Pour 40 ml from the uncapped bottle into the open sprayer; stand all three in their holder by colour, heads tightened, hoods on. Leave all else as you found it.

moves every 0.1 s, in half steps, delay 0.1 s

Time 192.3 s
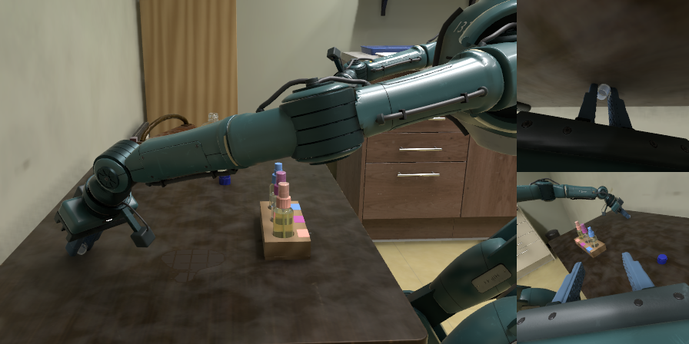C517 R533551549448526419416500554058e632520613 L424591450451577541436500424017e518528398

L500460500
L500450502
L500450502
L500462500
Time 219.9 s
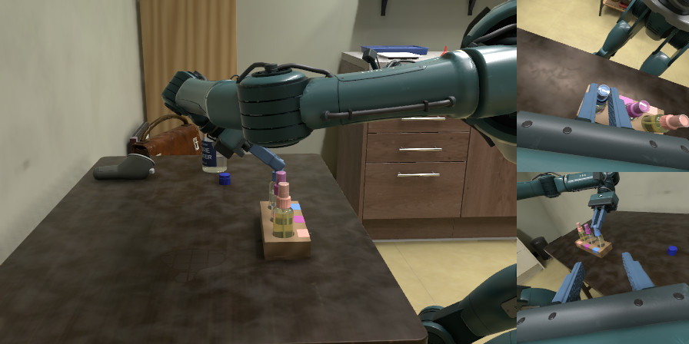C517 R548551537435526429426500567058e657520583 L510565481576563515518502402017e505525406

hold
hold
hold
hold
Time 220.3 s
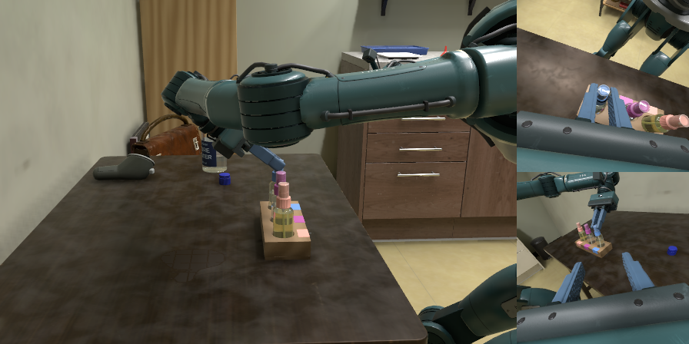C517 R548551537435526429426500567058e657520583 L510565481576563515518502402017e505525406

hold
hold
hold
hold
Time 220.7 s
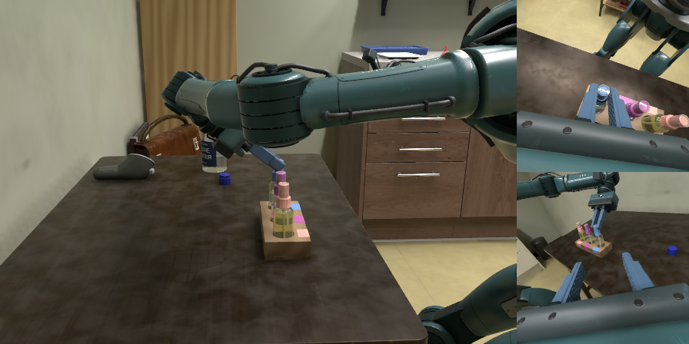C517 R548551537435526429426500567058e657520583 L510565481576563515518502402017e505525406

hold
hold
hold
hold
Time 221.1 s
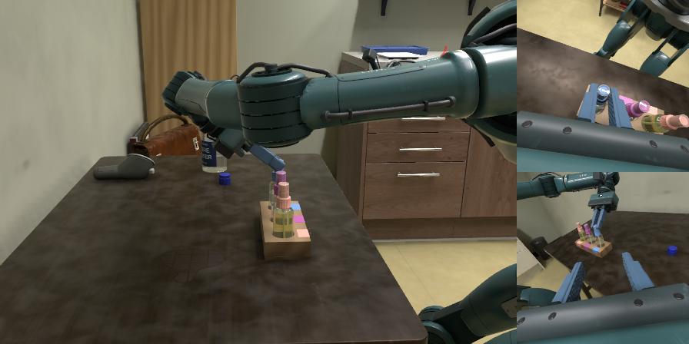C517 R548551537435526429426500567058e657520583 L510565481576563515518502402017e505525406

hold
hold
hold
hold
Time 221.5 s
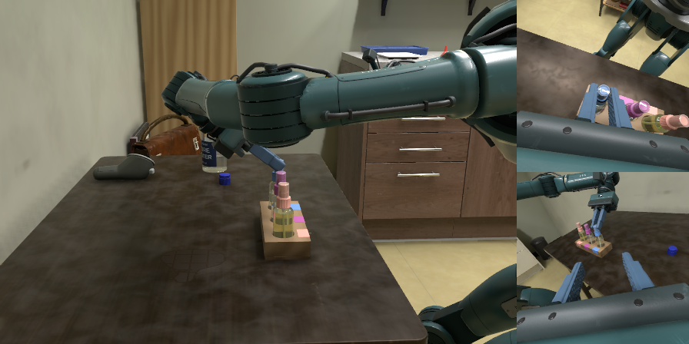C517 R548551537435526429426500567058e657520583 L510565481576563515518502402017e505525406

hold
hold
hold
hold
